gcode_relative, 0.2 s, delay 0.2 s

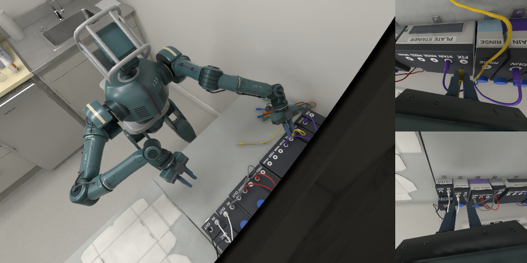R 505 -127 241, 55 15 -82, -27 96 0, 25. L 651 350 144, 67 -21 -71, 31 95 1, 11. Base. Camera 842 -210 1039, -50 27 -82, 69 70 -19

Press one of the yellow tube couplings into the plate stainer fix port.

T2 G91 G1 X-1.0 Y0.0 Z-8.1 A0.1 B0.2 C0.0 S0.0
